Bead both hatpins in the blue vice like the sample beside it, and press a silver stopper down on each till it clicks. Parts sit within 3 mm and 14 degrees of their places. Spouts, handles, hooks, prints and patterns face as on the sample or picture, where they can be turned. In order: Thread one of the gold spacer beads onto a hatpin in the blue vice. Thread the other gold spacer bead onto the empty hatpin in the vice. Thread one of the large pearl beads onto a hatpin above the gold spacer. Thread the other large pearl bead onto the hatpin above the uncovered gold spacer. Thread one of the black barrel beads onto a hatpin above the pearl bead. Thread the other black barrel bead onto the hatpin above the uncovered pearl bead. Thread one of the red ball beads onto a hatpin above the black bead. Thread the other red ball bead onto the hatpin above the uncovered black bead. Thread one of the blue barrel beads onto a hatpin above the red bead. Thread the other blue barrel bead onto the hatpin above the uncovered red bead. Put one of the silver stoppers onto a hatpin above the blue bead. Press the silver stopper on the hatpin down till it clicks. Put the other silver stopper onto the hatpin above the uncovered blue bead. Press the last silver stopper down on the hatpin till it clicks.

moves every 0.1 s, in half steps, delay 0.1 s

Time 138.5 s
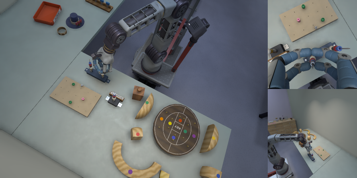C565 R478713374467592477441499581000t518492630i518505630m482512630r482489631e574656444

R498500499i500510501m500505501
Rr500496501
Rt500499500i500502500r500498500
hold
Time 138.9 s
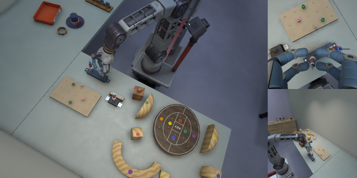C565 R478713374467592477441499581017t518483631i518516631m482516631r482484631e574656444

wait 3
R500498500
hold
R498492499
R496488498t500503500i500498500m500498500r500502500
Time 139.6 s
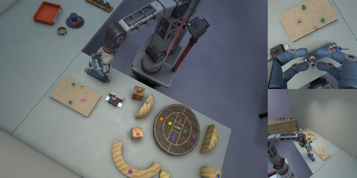C565 R477712374467591477441499581017t518483631i518516631m482517631r482483630e574656444

R496492498t500506500i500495500m500495500r500505500
Rm500495500
Rt500504500i500495500m500495500r500505500
Rt500503500i500495500m500495500r500505500
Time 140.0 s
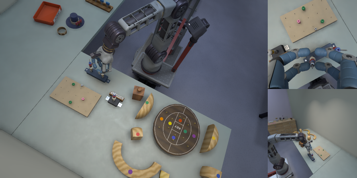C565 R477711373467592477441499581008t518489631i518512631m482513631r482487630e574656444

Rt500503500i500495500m500495500r500505500
Rt500504500i500495500m500499500r500500499
R500500500t500504500i500495500m500500499r500500499
R500502500t500504500
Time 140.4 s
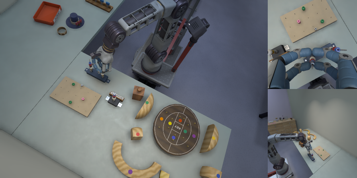C565 R477711373467592477441499581000t518492631i518507631m482511632r482489631e574656444

R498508499t500500498i500497498m500495497r500505498
R499514497t500500498
R499518497t500501498i500496497m500494498r500506498
R497524497501500498500i500497498
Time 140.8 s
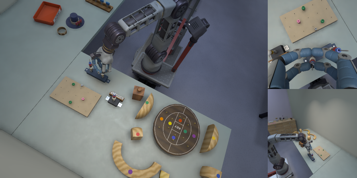C565 R477712373467591477441499581000t518492630i518506630m482511630r482489630e574656444

R496528498
R496526498
R495532496
R493536495
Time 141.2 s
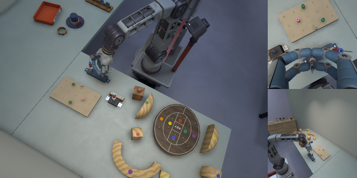C565 R477715373468592477441500581000t518493630i518505630m482512630r482488629e573656443

R495528496
R500514500m500494498
R502508501
hold
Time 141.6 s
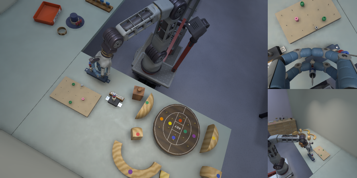C565 R475719372468592477441499581000t518493630i518505630m482510631r482490631e571656442

hold
R505490504
R508474506
R510464507t500499500i500501499m500498498r500502498
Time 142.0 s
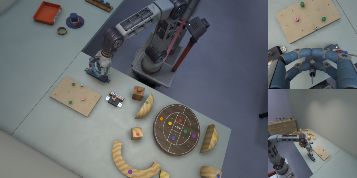C565 R476718372468592477441499581000t518493630i518505630m482510632r482489632e572656442

R510464507t500494500i500507500m500502498r500498498
R508474506t500491500i500510500m500505498r500495498
R502488501i500509501m500507500
hold
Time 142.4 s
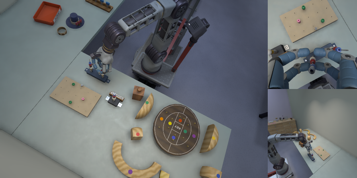C565 R477712373468592477441499581011t518486630i518512630m482513630r482487630e573656444

hold
hold
Ri500501500
R500504500
R500506500
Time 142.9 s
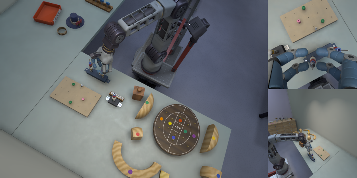C565 R477711373468592477441500581017t518483630i518516631m482516631r482484630e573656444

R500506500
R499508502
hold
hold
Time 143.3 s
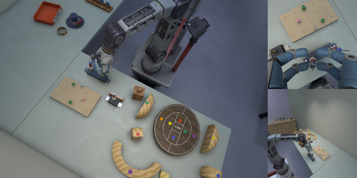C565 R477713373468592477441499581017t518483630i518517631m482516631r482484630e573656444

Rt500502500i500498500m500498500r500501500
Rt500505500i500495500m500495500r500505500
hold
Rt500504500i500495500m500495500r500505500
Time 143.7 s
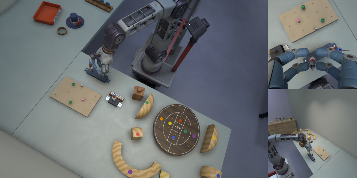C565 R477713373468592477441500581011t518487630i518514631m482514631r482486630e573656444

Rt500503500i500495500m500499500r500501500
Rt500503501i500495500r500499500
Rt500503501i500495500
Rt500504500i500495500
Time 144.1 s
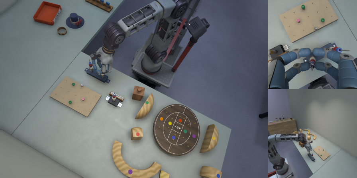C565 R477713373468592477441500581001t518491631i518508631m482513631r482486631e573656444

Rt500504500
Rt500500499i500499499m500498499r500502499
Ri500498498m500497499r500503499
R500498500t500501499i500497498m500496499r500504499
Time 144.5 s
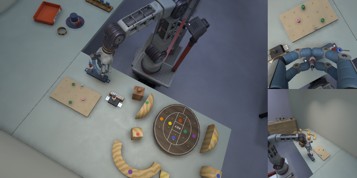C565 R477713373468592477441500581000t518492631i518506631m482512631r482486631e573656444

R500494500t500502499
R500490500
R500490500
R500490500
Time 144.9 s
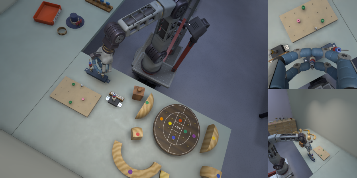C565 R477711373468592477441500581000t518492631i518505631m482511631r482487631e573656444

R500490500
hold
hold
hold
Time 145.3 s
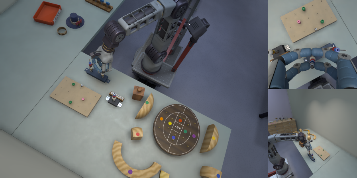C565 R477710373468592477441500581000t518492631i518505631m482511631r482487631e573656444

R500506500t500502499i500497498m500496498r500504498
R500512500
R500514500
R501510498
R501506498t500499499i500500499m500498498r500502498
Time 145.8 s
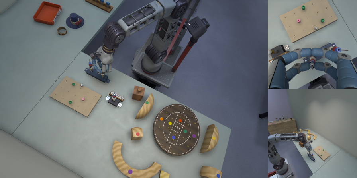C565 R477712373468592477441500581000t518493631i518505630m482511631r482487631e573656444

R500502500t500495500i500507500m500502499r500499499
Rt500492500i500511500m500505500r500496500
Rt500493500
Rm500504500r500497500
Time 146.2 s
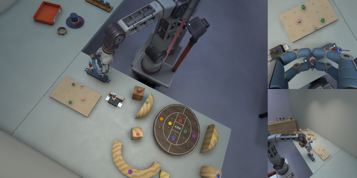C565 R477713373468592477441500581006t518488630i518510630m482513630r482486630e573656444

Rt500498500m500502500
hold
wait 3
R500498500
R500496500
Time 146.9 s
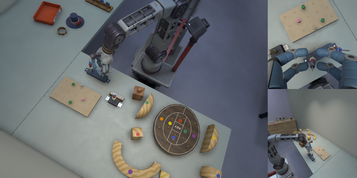C565 R477713373468592477441500581017t518484630i518516630m482517631r482483630e573656444

R500492500
R500490500
R500492500
hold
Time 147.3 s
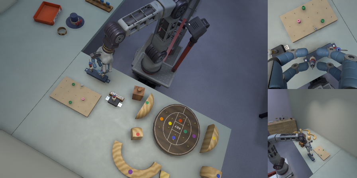C565 R477711373468592477441500581017t518484630i518516630m482517631r482483630e573656444

hold
Rt500502500i500499500m500498500r500501500
Rt500506500i500495500m500495500r500505500
hold
Ri500495500m500495500r500505500
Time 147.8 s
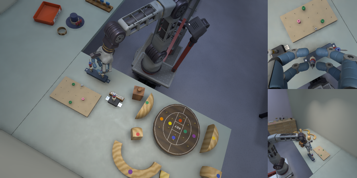C565 R477711373468592477441500581011t518487630i518514630m482514631r482486630e573656444

Rt500503500i500495500m500495500r500505500
Rt500503500i500495500m500495500r500505500
Rt500503500i500495500m500499500r500500501
Rt500504500i500495500m500500499r500500499
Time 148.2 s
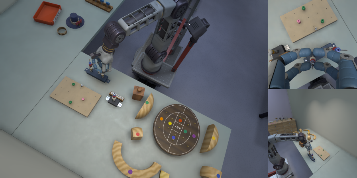C565 R477711373468592477441500581001t518491631i518508630m482511632r482489632e573656444

Rt500504500r500500499
R500508500t500500499i500499499m500497498r500504498
R500516500t500500498i500498498m500495498r500505498
R498518499
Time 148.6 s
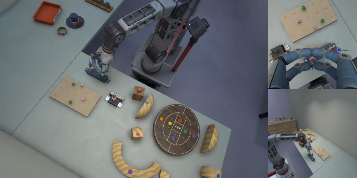C565 R477712373468592477441500581000t518493631i518506631m482511630r482489631e573656444

R496520498
R496522498i500498499
R497518497
R497520497
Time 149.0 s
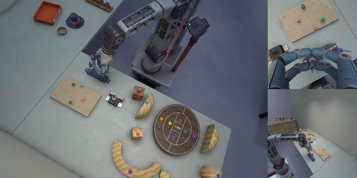C565 R477714373468592477441500581000t518492630i518506630m482511630r482488630e573656443

R497520497
R498520499
hold
hold
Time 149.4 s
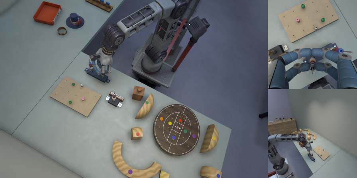C565 R477715373468592477441500581000t518492630i518506630m482512629r482488629e573656443

R498514499
R500510500t500499500i500501500m500497501r500503501
R502506501t500495500i500506500m500501501r500499501
R502500501t500492501i500510501m500504501r500496501
R502492501m500504500
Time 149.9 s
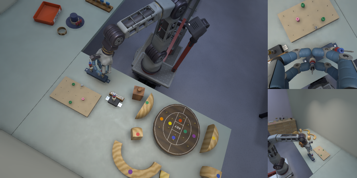C565 R477715373468592477441500581003t518489630i518509630m482512630r482487630e573656443

R502492501m500504500r500497500
R502490501m500502500
R500486500
R500486500
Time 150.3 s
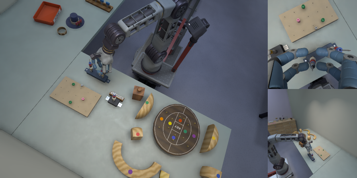C565 R477713373468592477441500581016t518484631i518516631m482516630r482484631e573656444

R500490500
R500494500
hold
hold
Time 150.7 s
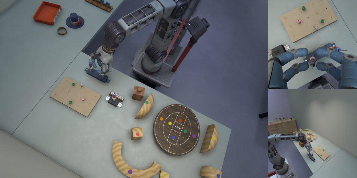C565 R477711373468592477441500581016t518484631i518516631m482516630r482484631e573656444

Rt500504500i500496500m500497500r500503500
Rt500506500i500494500m500495500r500505500
hold
Rt500504500i500494499m500495500r500505500
Rt500503500i500494499m500495500r500505500
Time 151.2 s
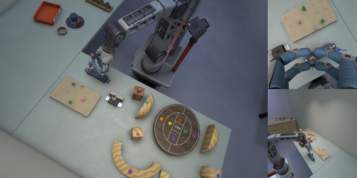C565 R477711373468592477441500581005t518490631i518511631m482512630r482488631e573656444

Rt500503500i500495500m500495500r500505500
Rt500504499i500496500m500500499r500500499
Rt500504500m500500499r500500499
R500504500t500506495i500490493m500488492r500512492
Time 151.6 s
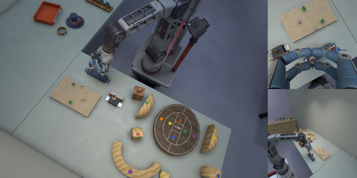C565 R477711373468592477441500581000t518493631i518506631m482511631r482489631e573656444

R500508500t500502497i500494496m500492496r500508496
R500512500t500499498i500497498m500495498r500505498
R498518499i500498499
R498520499i500499499
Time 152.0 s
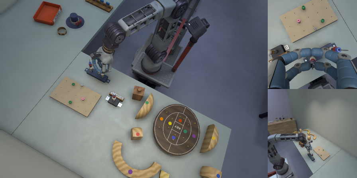C565 R477712373468592477441500581000t518492630i518505630m482511630r482489631e573656444

R498522499
R496518498
R497518497i500498499
R497518497
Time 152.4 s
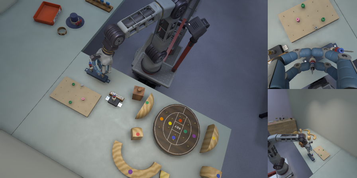C565 R477715373468592477441500581000t518492630i518505630m482512631r482488631e573656443

R496518498
R498514499
hold
hold
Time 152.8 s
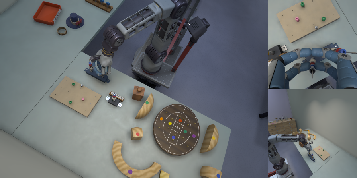C565 R476717373468592477441500581000t518492630i518505630m482512631r482488631e572656443

hold
R500502500t500499500i500502500m500497499r500503499
R502500501t500495501i500507501m500502500r500499500
R502498501t500492501i500511501m500505500r500495500
R504494502i500510501
R505488504t500496500m500504500r500496499
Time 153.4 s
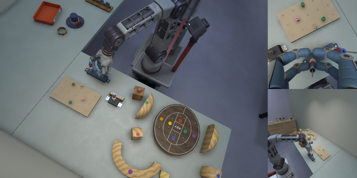C565 R476717373468592477441500581007t518487631i518511630m482514631r482486631e573656443

R503484503i500503500m500502500r500498500
R500484500
R500484500
R500488500m500499500
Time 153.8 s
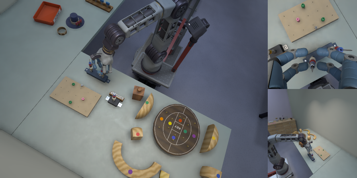C565 R477714373468592477441500581018t518483631i518517631m482518631r482483631e573656444

R500494500
R500498500
hold
Rt500504500i500496500m500497500r500504500
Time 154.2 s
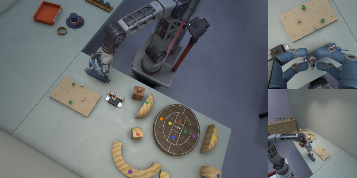C565 R477712373468592477441500581018t518483631i518517631m482517631r482483631e573656444

Rt500505500i500495500m500495500r500505500
Ri500495500m500495500r500505500
Rt500503500i500495500m500495500r500505500
Rt500503500i500495500m500495500r500505500
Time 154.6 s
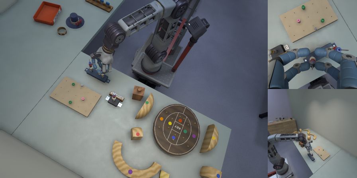C565 R477712373468592477441500581008t518488631i518512631m482512631r482487631e573656444

Rt500503500i500495500m500499500r500500499
Rt500504500i500495500m500500499r500500499
Rt500504500i500495500
Rt500504500
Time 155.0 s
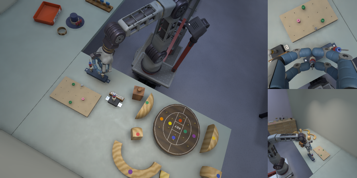C565 R477712373468592477441500581000t518492631i518507631m482512631r482487631e573656444

Rt500501498i500496497m500495498r500504498
Ri500497497m500496498
R500502500t500501498i500496497m500495498r500505498
R500504500
R500508500
R498512499
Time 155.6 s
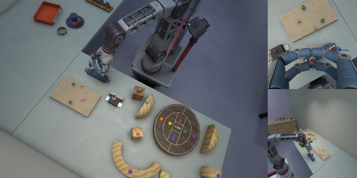C565 R477712373468592477441500581000t518492630i518505630m482511630r482488630e573656444

R498514499m500496499r500504499
R498518499
R498516499
R499512497
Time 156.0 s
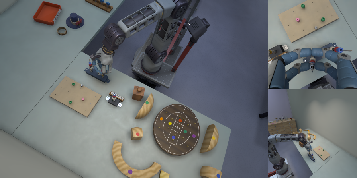C565 R477715373468592477441500581000t518492630i518505630m482511630r482488631e573656443

hold
hold
R498506499
hold
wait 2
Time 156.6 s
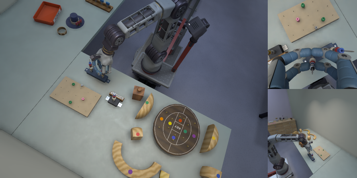C565 R477715373468592477441500581000t518492630i518505630m482511630r482488630e573656443

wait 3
Ri500498499
R500504500
hold
Rt500501499
hold
hold
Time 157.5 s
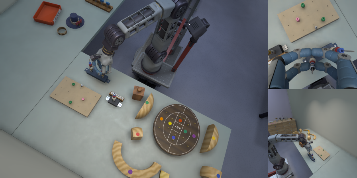C565 R477715373468592477441500581000t518492630i518505630m482511630r482488631e573656443

hold
hold
hold
hold
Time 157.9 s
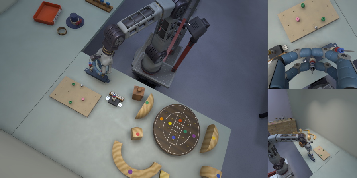C565 R477715373468592477441500581000t518492630i518505630m482511630r482488631e573656443

hold
hold
hold
hold
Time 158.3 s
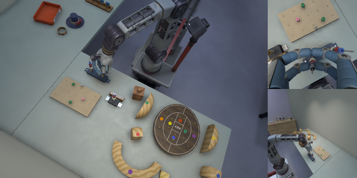C565 R477715373468592477441500581000t518492630i518505630m482511630r482488631e573656443

hold
hold
hold
hold
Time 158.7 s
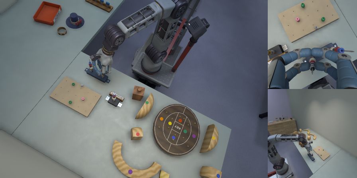C565 R477715373468592477441500581000t518492630i518505630m482511630r482488631e573656443

hold
hold
hold
hold
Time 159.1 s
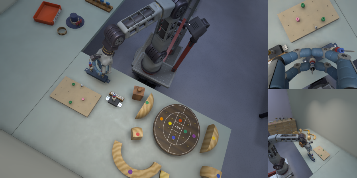C565 R477715373468592477441500581000t518492630i518505630m482511630r482488631e573656443

hold
hold
hold
hold
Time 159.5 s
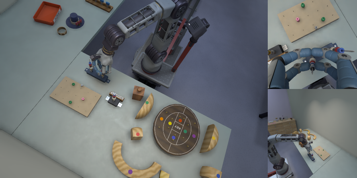C565 R477715373468592477441500581000t518492630i518505630m482511630r482488631e573656443

hold
hold
hold
hold
hold
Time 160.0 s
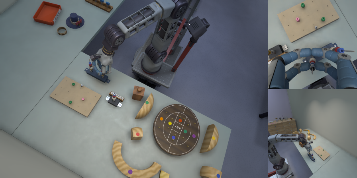C565 R477715373468592477441500581000t518492630i518505630m482511630r482488631e573656443

hold
hold
hold
hold
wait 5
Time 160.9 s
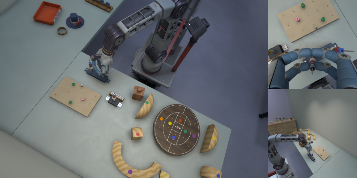C565 R477715373468592477441500581000t518492630i518505630m482511630r482488631e573656443

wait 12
Ri500497498
hold
hold
Ri500497499
Rt500502500
hold
hold
R500502500t500500499i500500499m500497499r500503499
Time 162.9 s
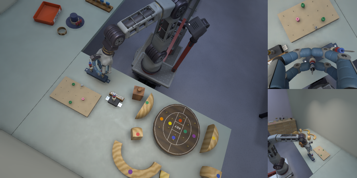C565 R477715373468592477441500581000t518492630i518505631m482511631r482488631e573656443

R500500500t500495500i500506500m500501500r500500499
R500498500t500492500i500511500m500504500r500496500
R500498500t500492500i500511500m500505500
R502494501i500507500m500505500r500496500
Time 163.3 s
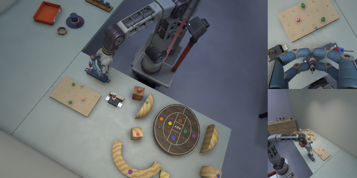C565 R477715373468592477441500581009t518486630i518512630m482513631r482486630e573656443

R504488502t500498500m500503500r500498500
R502482501m500501500
R500480500
R500482500
